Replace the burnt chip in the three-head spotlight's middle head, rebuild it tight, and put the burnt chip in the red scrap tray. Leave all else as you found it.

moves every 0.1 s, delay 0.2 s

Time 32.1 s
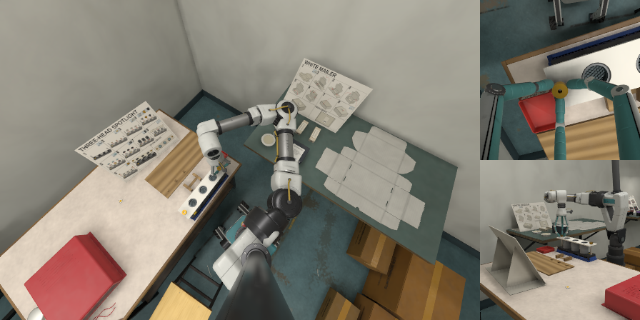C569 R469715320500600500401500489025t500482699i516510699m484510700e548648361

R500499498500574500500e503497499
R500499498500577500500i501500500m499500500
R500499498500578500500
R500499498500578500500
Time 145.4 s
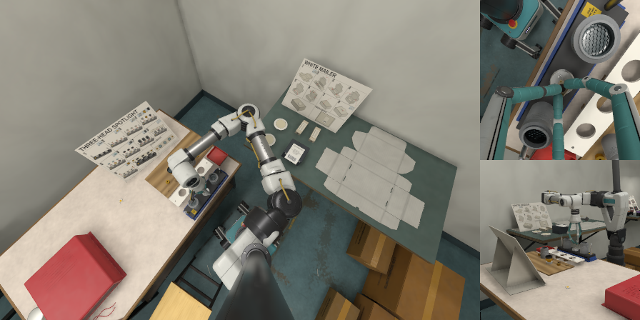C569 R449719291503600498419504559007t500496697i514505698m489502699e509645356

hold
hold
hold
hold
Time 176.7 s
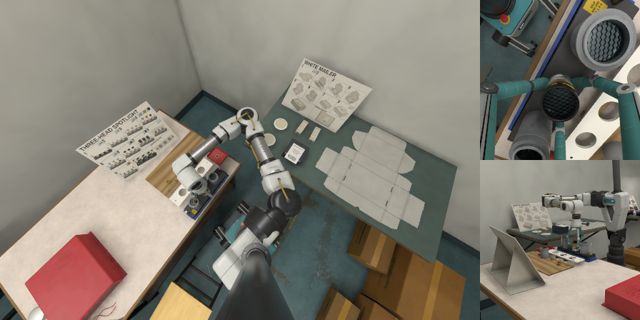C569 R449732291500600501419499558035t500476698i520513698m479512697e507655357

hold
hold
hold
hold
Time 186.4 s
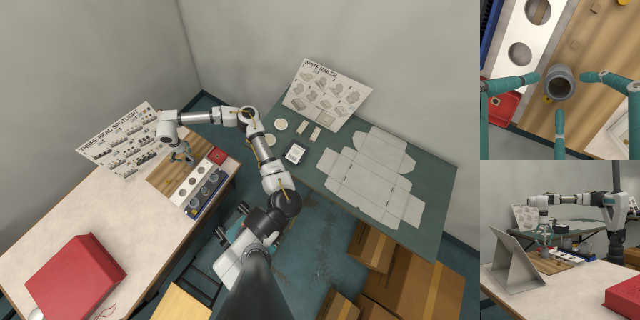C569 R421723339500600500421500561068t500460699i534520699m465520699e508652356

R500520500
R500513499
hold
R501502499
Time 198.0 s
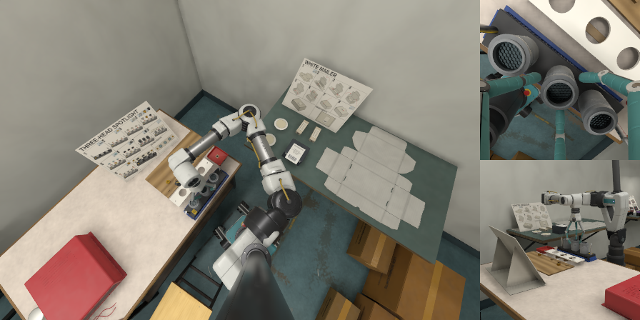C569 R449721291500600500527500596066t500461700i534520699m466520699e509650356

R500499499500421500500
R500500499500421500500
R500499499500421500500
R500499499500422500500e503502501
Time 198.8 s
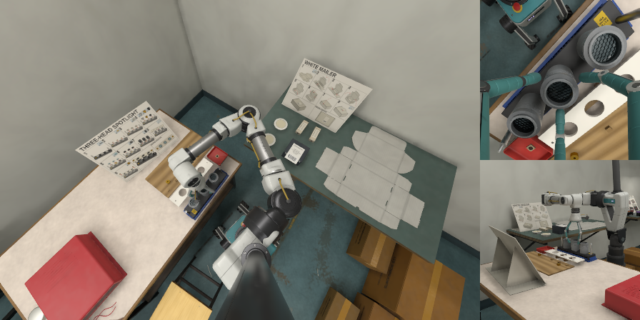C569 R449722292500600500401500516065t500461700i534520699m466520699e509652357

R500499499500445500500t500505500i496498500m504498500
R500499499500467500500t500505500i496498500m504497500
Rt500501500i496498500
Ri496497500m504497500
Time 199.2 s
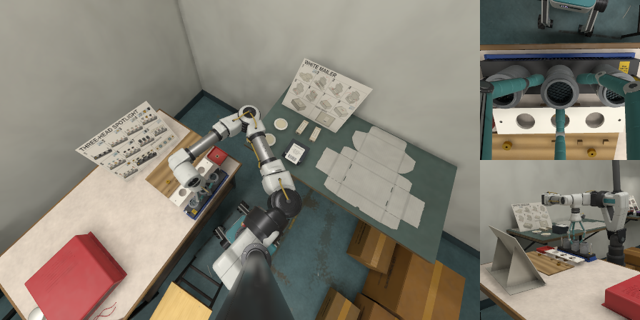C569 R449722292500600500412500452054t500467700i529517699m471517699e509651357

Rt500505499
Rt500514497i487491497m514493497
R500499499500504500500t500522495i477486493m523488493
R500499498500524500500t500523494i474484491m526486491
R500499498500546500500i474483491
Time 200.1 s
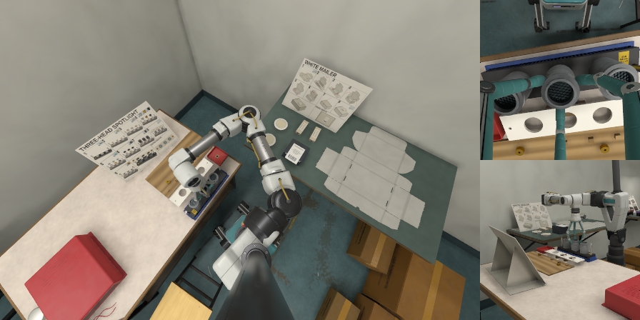C569 R449722292500600500400500493049t500469699i527517699m474516699e509652356

R499499498500578500500
R499499498500579500500
R499499498500579500500
R499499499500579500500e504498501
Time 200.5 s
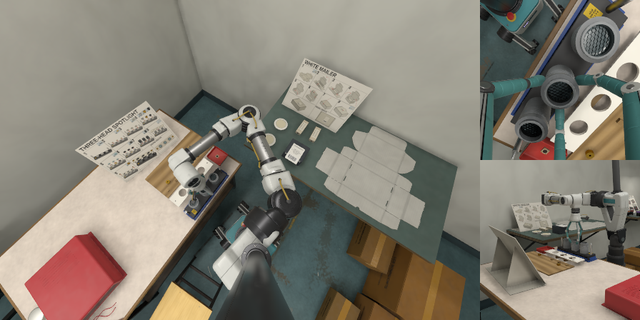C569 R449722291500600500427500569049t500469699i527516699m474515699e509651356

R499499499500579500500
R499499499500579500500
R499499499500579500500
R499499499500578500500e502497500
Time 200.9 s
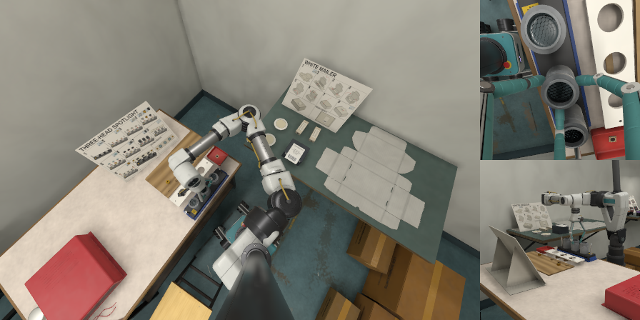C569 R449722291500600500503500600049t500469699i527517699m473515699e509650356

R499499499501578500500
R499499499501579500500i476482492m525487492
R499499499500579500500
R499499500500579500500
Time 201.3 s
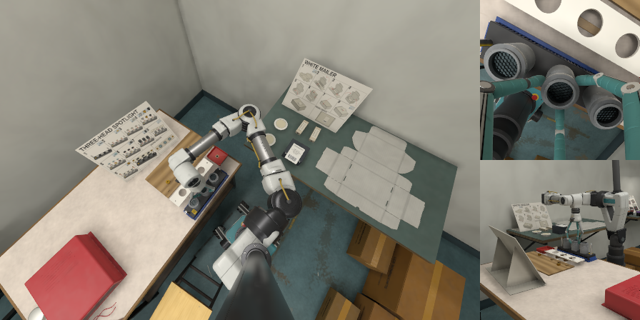C569 R449722291500600500576500565049t500469699i527517699m474515699e509649356

R499499500500579500500e504497501
R499499500500579500500
R500499500500579500500
R500499500500579500500t500520495m524485492
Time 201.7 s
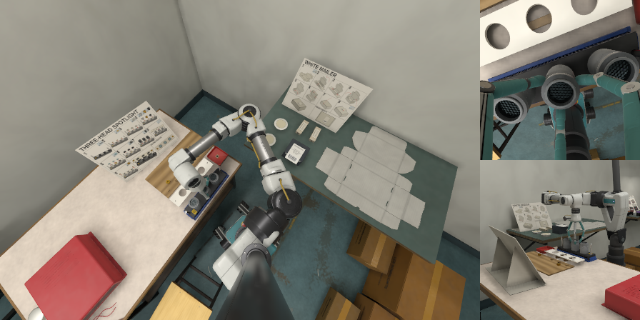C569 R449722291500600499599500487049t500469699i527517699m474516699e509649356

R500499500500578500500
R500499499500578500500e502496500
R500499499500578500500
R500499499500579500500t500515496i481487494m518488494
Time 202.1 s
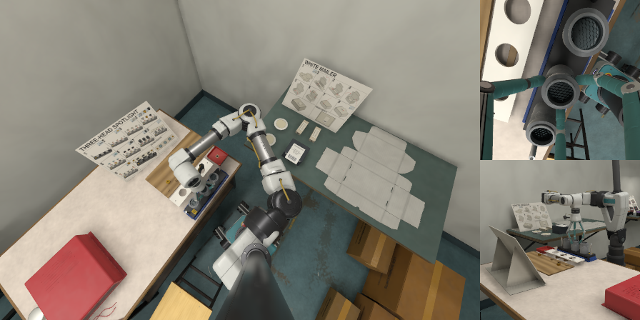C569 R449722292500600499556500417049t500469699i528517699m474516699e509648357

R500499499500579500500t500505499i493495499m506496499
R500499499500575500500t500499500i500501500m499500500
R500499499500555500500t500499500i501501500m499501500
R500499498500529500500t500499500i501501500m498501500e502497500
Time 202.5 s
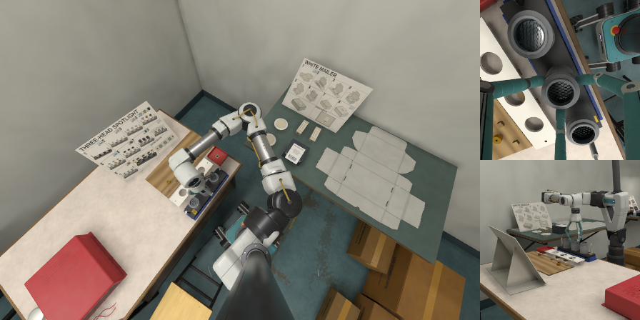C569 R449722291500600500476500403051t500468699i528517700m474516699e509647356

R500499498500491500500t500498500i501501500m498501500
R500499498500459500500t500495500i504503500m494503500
R500499498500436500500t500493500
R500499499501426500500t500496500i503501500
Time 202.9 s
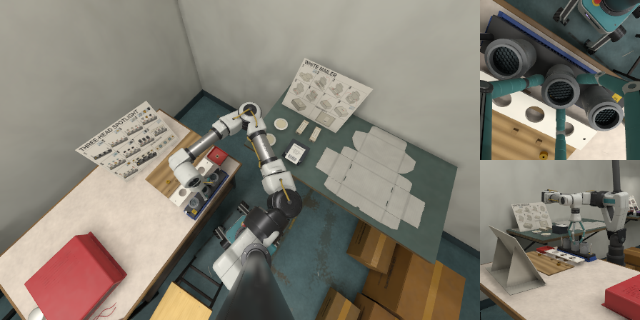C569 R449722292500600500451499413056t500466699i530518700m472518699e509647356

R500499499501423500500m498500500e502503501
R500499499501422500500
R500499498500422500500
R500499499500422500500
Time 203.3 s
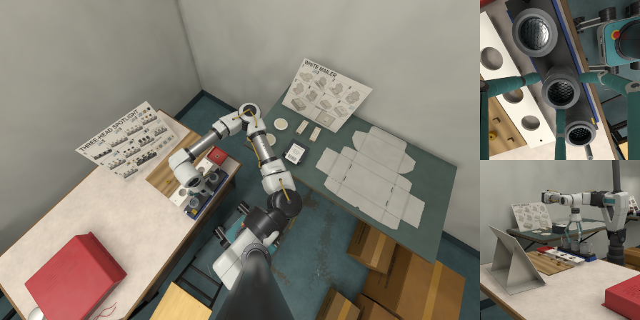C569 R449722292500600500524500403065t500461699i534520700m467520699e509648356

R500499499500422500500e503503501
R500499499500422500500
R500499499500422500500
R500499498500421500500
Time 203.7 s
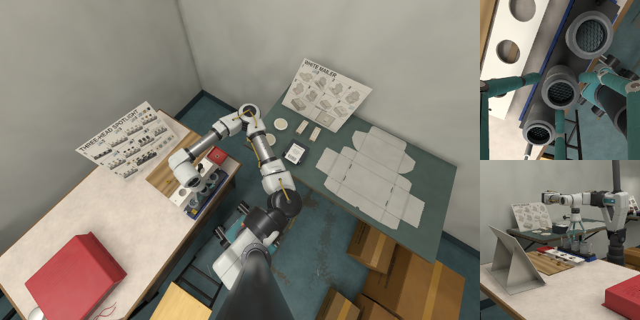C569 R449722292500600500588500453065t500461699i534519700m467519699e509649357

R500499499500421501500e503502501
R500499498500421501500
R500499498500422501500
R500499498500422500500
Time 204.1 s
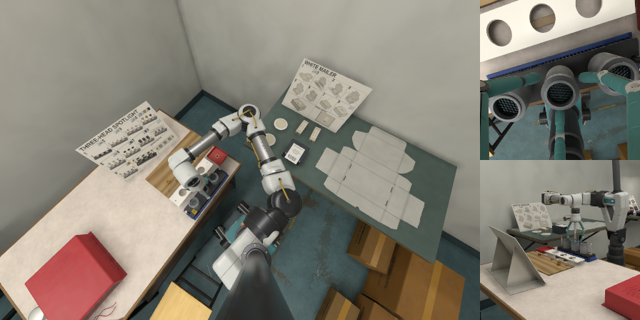C569 R449722292500600500594500535065t500461699i534519700m467519699e509649357

R500499499501422500500
R500499499500422500500e503502501
R500499499500422500500
R500499499500421500500
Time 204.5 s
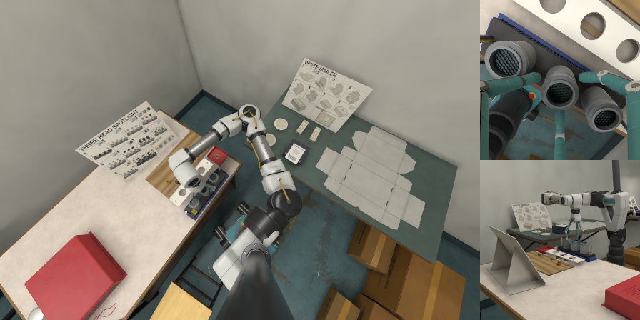C569 R449722291500600500537500593065t500461699i534519700m467519699e509650356

R500499498500421500500
R500499498500421500500e503502501
R500499498500422500500
R500499499500422500500
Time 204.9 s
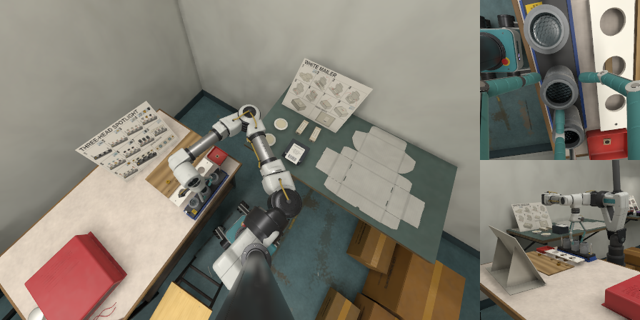C569 R449722292500600500456500590065t500461699i534519700m467519699e509651356

R500500499500422500500
R500500499500422500500t500502500i498499500m502499500
R500499499500422500500t500504500i496497500m504498500e502501501
R500499499500425500500i496497500
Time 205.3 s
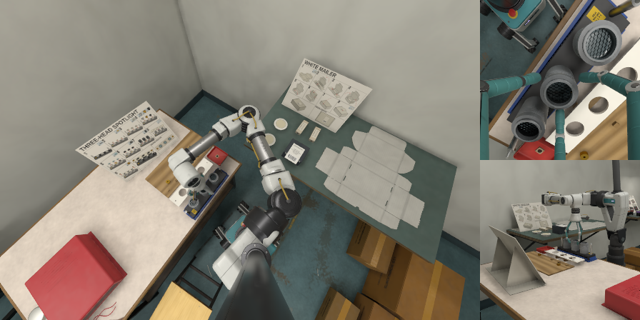C569 R449722292500600500404500528065t500461699i534519700m467519699e509652357

R500499499500445500500t500504500i496497500m504498500
R500499499500467500500t500504500i495498500m504498500
Rt500504500i495498500m504497500
Rt500499500i500500499m504497500
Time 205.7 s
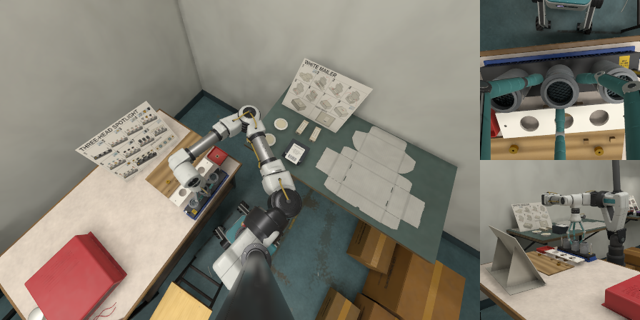C569 R449722292500600500410500456055t500465699i530517700m471517699e509652356

Rt500503499i495496498m504498499
Rt500511498i485490496m514492496
R500499498500504500500t500520496i475485493m523487493
R500499498500523500500t500521494i473483491m526486491
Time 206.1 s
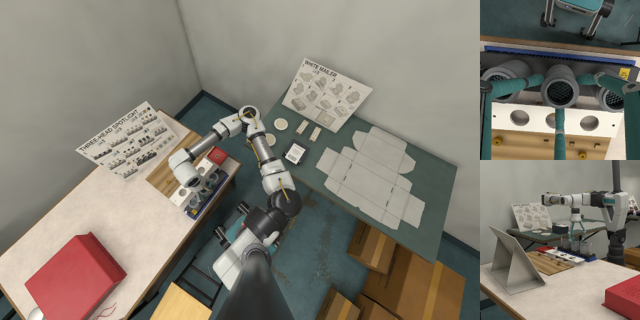C569 R449722292500600499414500450052t500467699i528517699m473515699e509652356

R500499498501546500500
R500499498501565500500t500520495m525485492e502497501
R500499498500574500500
R500499498500577500500
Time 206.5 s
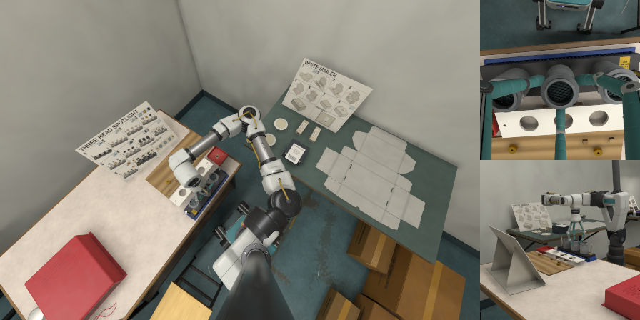C569 R449722291500600500401500484049t500468698i527516699m474516699e509652356

R500499498500578500500
R500499498500578500500
R500499498500578500500e504497501
R499499498500579500500
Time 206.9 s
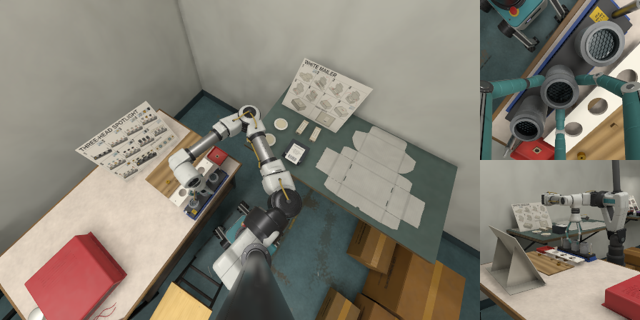C569 R449722291500600500421500561049t500468698i527516699m474515699e509651356

R499499498500579500500
R499499498500579500500
R499499499500578500500
R499499499500578500500e503498501
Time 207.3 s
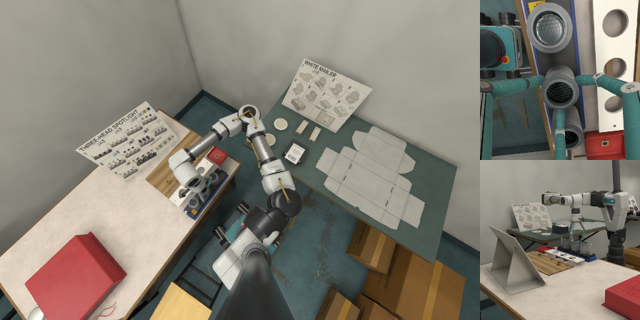C569 R449722292500600500493500600049t500468698i527516699m474516699e509651356

R499499499500579500500
R499498499500579500500
R499499499500579500500
R499499499500578500500e504497501
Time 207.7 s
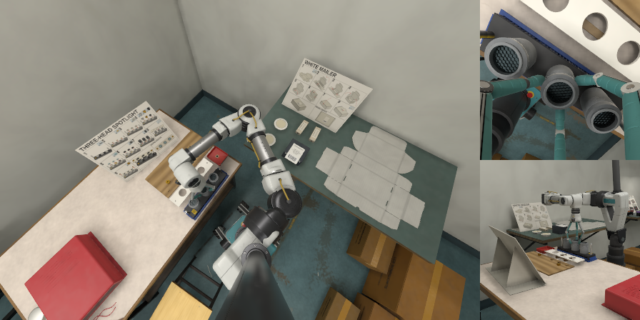C569 R449722291500600500569500572049t500468698i526516699m473516699e509650356

R499499499500578500500
R499499499500579500500
R499499499501579500500m526484491
R499499499501579500500
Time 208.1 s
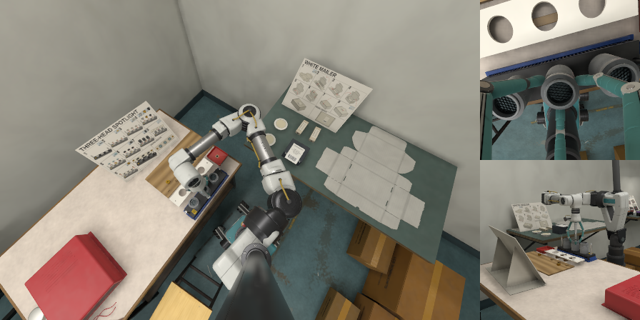C569 R449722291500600499600500497049t500469698i527516699m474516699e509649357

R499499499501579500500e502497501
R499499500500578500500
R499499500500578500500
R500499500500578500500
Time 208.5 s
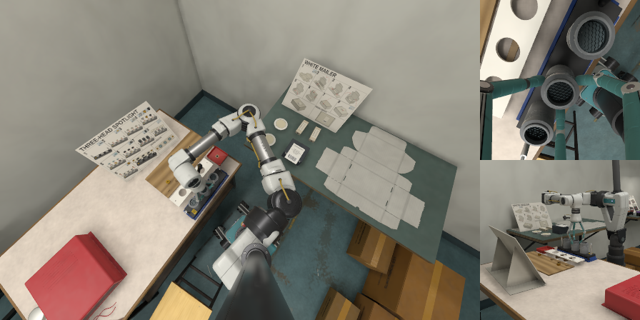C569 R449722291500600500564500423049t500469698i527516699m474516699e509649356

R500499499500579500500t500514497i480488495m519487494e504496501
R500499499500579500500t500505499i493496499m507496499
R500499499500575500500t500499500i501500500m499500500
R500499499500555500500t500499500i501500500m499501500
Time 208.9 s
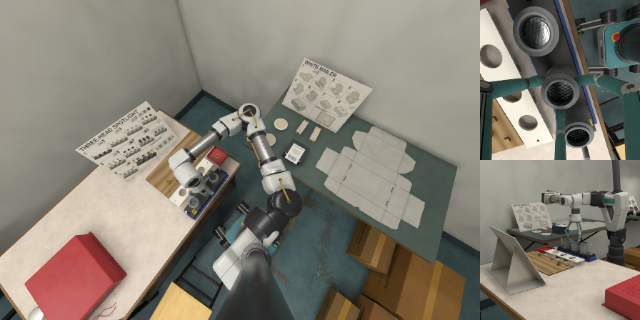C569 R449722292500600500486500401050t500468698i527517699m474516699e509648356

R500499499500529500500t500499500i501501500m498501500
R500499499500491500500t500498500i501501500m498501500
R500499499500458500500t500495500i504503500m494503500
R500499499501436500500t500494501i504503500m495502500e502502501
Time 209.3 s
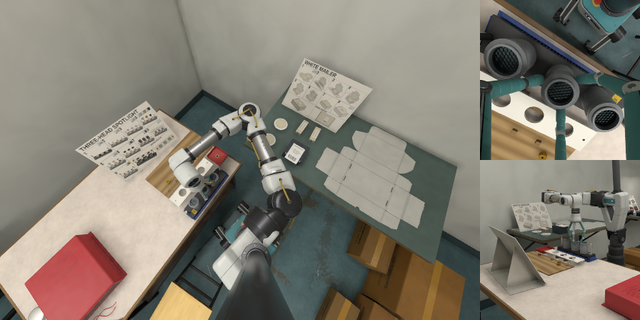C569 R449722292500600500446499416055t500466699i530517700m472518699e509647357

R500499498501426500500t500496501
R500499498501423500500i502501500m498500500
R500499498500422500500i501500500
R500499499500421500500e503503501
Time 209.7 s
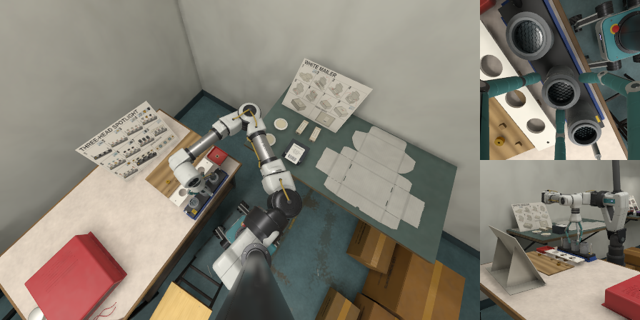C569 R449722292500600500514500401065t500460699i534520699m467519699e509648357

R500498499500421500500
R500498499500421500500
R500499498500421500500
R500499499500421500500e503502501
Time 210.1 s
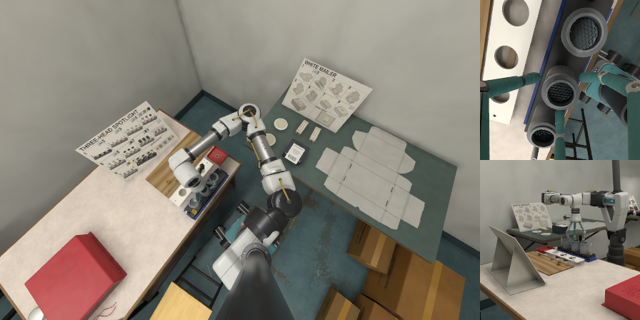C569 R449722292500600500583500445066t500461699i534520699m466519699e509649357

R500499499500421500500
R500499499500421501500
R500499498500421501500
R500500498500421501500
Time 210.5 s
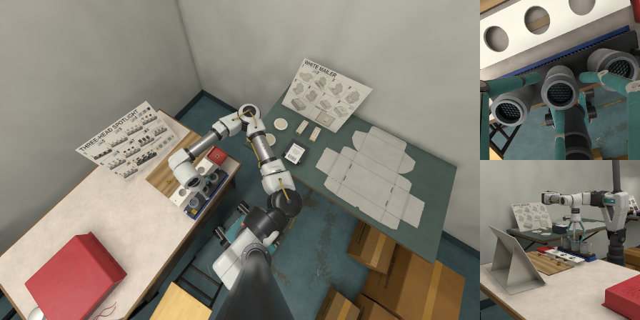C569 R449722292500600500597500526066t500461699i534520699m466519699e509650357

R500499498500421500500t500503500i498499500m502499500e502502501
R500499498500421500500t500505500i496497500m504498500
R500499499501425500500t500505500
R500499499500445500500t500505500i496497500m504498500
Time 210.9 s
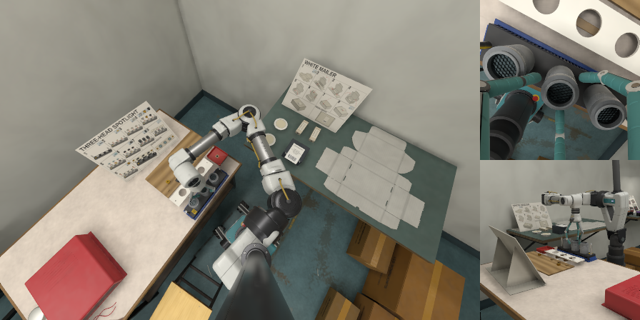C569 R449722292500600500545500589062t500463699i533519699m468519699e509650357

R500499499500467500500t500505500i496498500m504498500
Rt500505500i495498500m504497500
Rt500499500i495498500m501500500
Rt500502500i498499500m502499500
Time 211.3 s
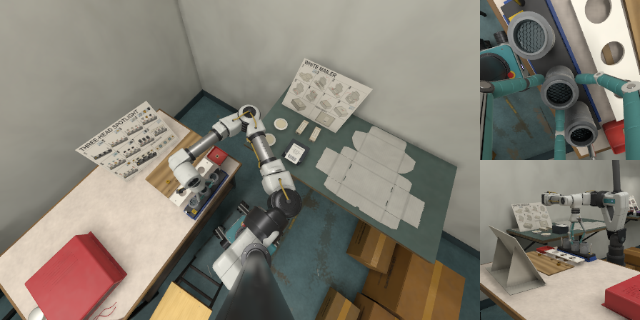C569 R449722292500600500498500600053t500467700i528516700m471517700e509651357

Rt500510497i490494497m512494497
R500499499500504500500t500520495i479487493m523487493
R500499499500523500500t500531490i465480486m536479486
R500499499500546500500t500536488i459476482m543475482e503497501
R500499499501564500500i458477482m542474482
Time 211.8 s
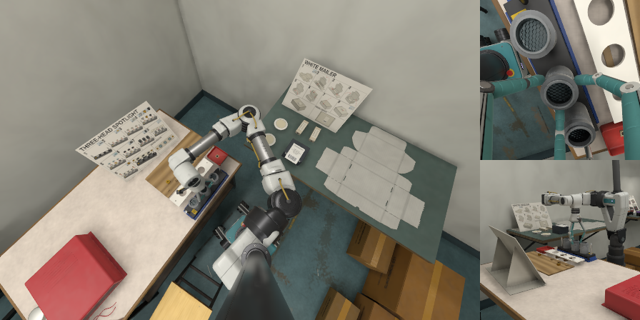C569 R449722292500600499499501600050t500469699i526515699m472516699e509651357

R500499499501574500500
R500499499500577500500m541473482
R500499499500578500500m541472481
R500498499500578500500e503498501
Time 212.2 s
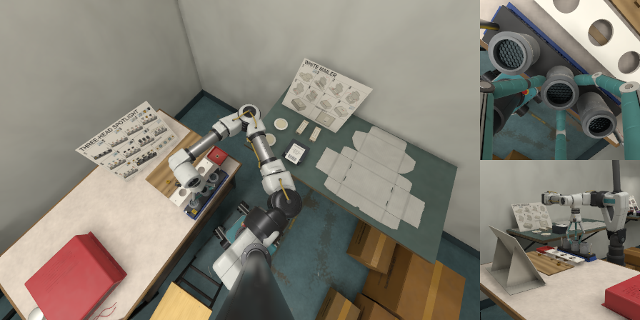C569 R449722292500600500559500581048t500470698i526515699m473517699e509650357

R500498498500575500500
R500498498500563500500
R500498498500549500500
R500498498500537500500
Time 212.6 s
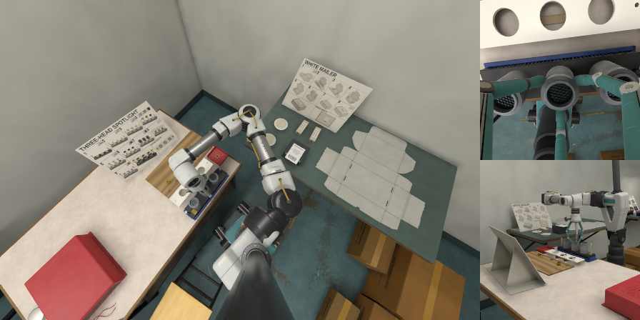C569 R449722292500600500599500512048t500470698i526515699m473517699e509649356

R500498498500531500500t500533489i457477481m540471481
R500498498500529500500
R500498498500529500500i456478481m539469482e503497501
R500498498500529500500
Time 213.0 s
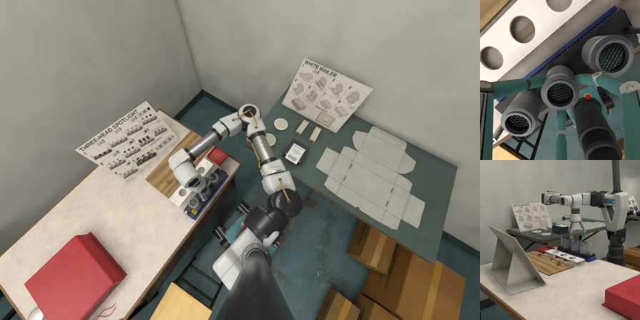C569 R449722291500600500595500470048t500470698i527514699m474518699e509649356

R500498498500528500500
R499498499500523500500t500534489i455481481m537468482
R499498499500518500500
R500498499501514500500i452484481m534465482
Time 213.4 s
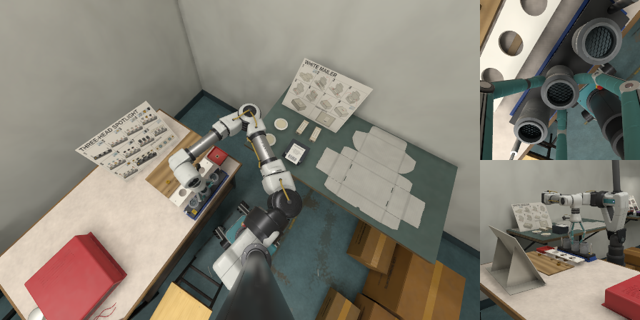C569 R449722291500600499582500443048t500470698i528512699m476519699e509648356

R500499498500497500500i451486481m533463482
Ri451487481m532461482
Ri450488481m532460481
hold
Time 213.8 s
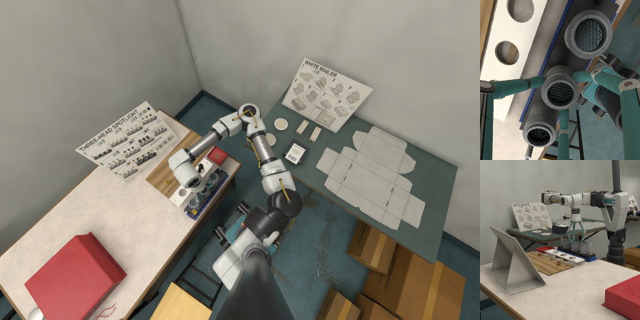C569 R449722291500600500578500437048t500470698i529511699m477520699e509649356

Ri451487481m533461481
Rt500521495i471489491m521475491
Rt500504499i495498499m504496499
Rt500499500i501500500m500501500
Rt500499500i501501500m499501500
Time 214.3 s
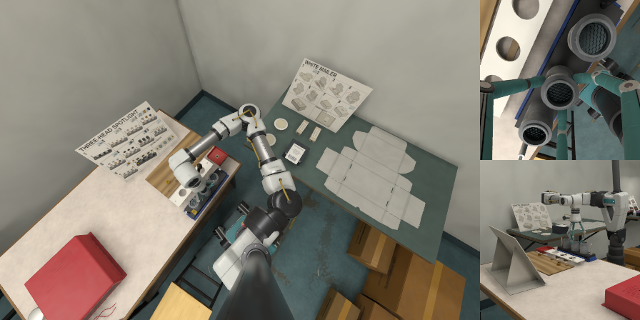C569 R449722291500600499580499441049t500469699i529512699m475519699e509649356

Rt500498500i500501500m498500500
Rt500498500i500502500m497500500
Rt500493500i504505500m493501500
Ri504507500m494500500
Rt500496501m495499500
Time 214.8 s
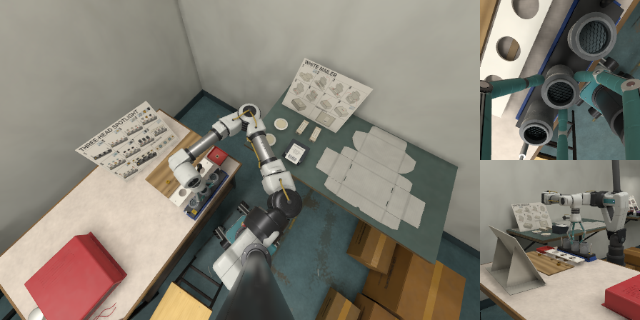C569 R449722291500600499580499440056t500466699i532513699m473521699e509649356

Ri501503500
hold
Ri499500500m499500500
hold
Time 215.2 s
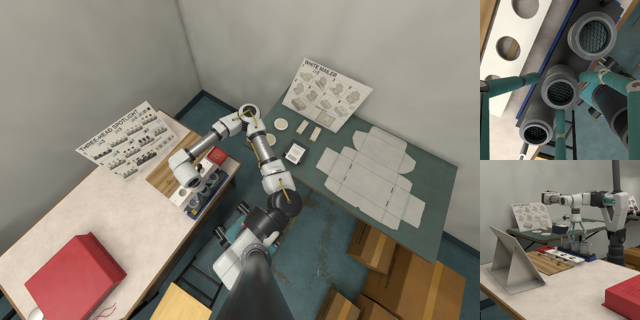C569 R449722291500600499580499440066t500461700i534520699m466520699e509649356

hold
R500487499
R499474500501500500500t500497500i502502500m497501500
R492460505t500491500i507504500m492504500
R482456511501499500500t500486500i512507500m488507500
R466464523t500484500i515508500m485508500
R454480532500498500500t500483500i515509500m485509500
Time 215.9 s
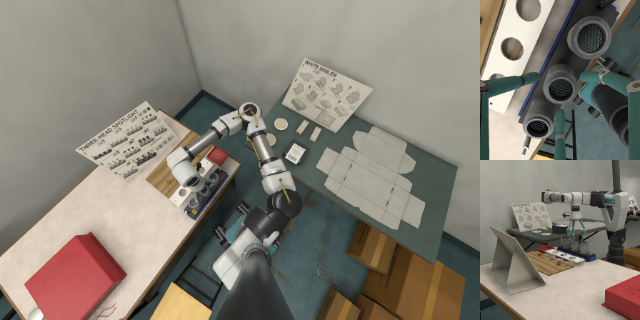C569 R448715292500600500580500440076t500455700i538522699m462522699e509644356

R452506533t500488500i511507500m489506500
R458530529i506504500e490516498
R473551518
R485562510
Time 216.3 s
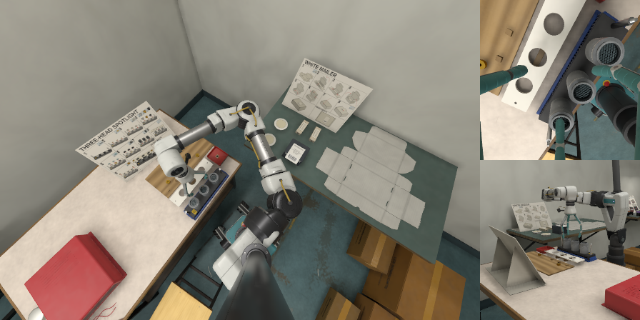C569 R435710301501600499581499441115t500436700i555532700m445532699e505644354

R495560503
R499550500
R500531499
R501516498
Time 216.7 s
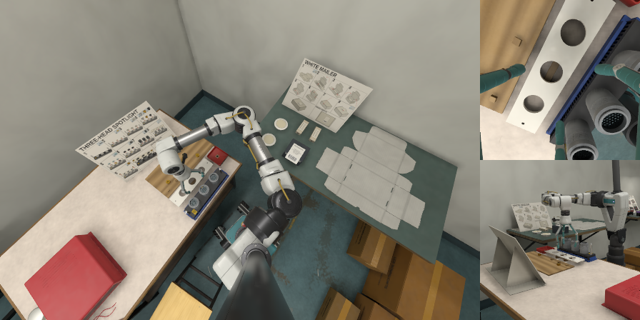C569 R430728305501600500581499441117t500435700i556533700m444532699e504653354

hold
hold
hold
hold
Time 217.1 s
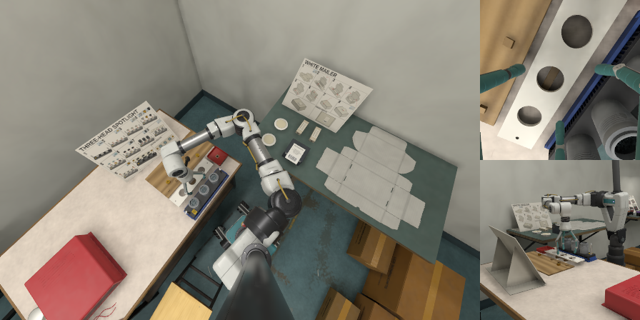C569 R430734305500600500581500441117t500435700i556533700m444532699e504655354

R499505500
R499510500
R499515501
R499516500500499500500
R500512500
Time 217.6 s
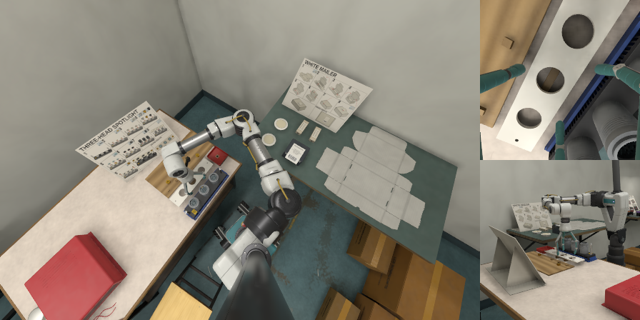C569 R430736305500600500581500441117t500435700i556533700m444532699e504657354

hold
hold
Rt500502500i498498500m503498500
Rt500508500i493496500m508496500
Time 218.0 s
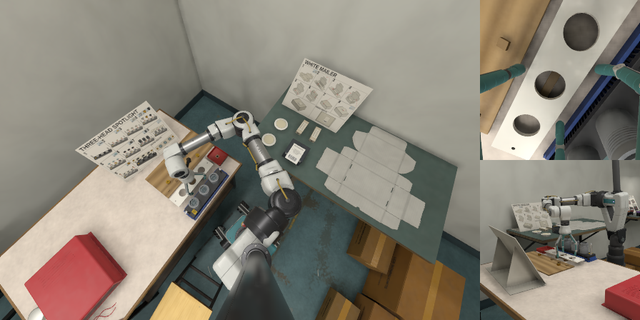C569 R430740306500600500581500442117t500435700i556533700m444532699e504658354

Rt500511500i490494500m511494500
Rt500511500i490494500m511494500
Rt500498500i490494500m509495500
Rt500506500i494495500m506495500
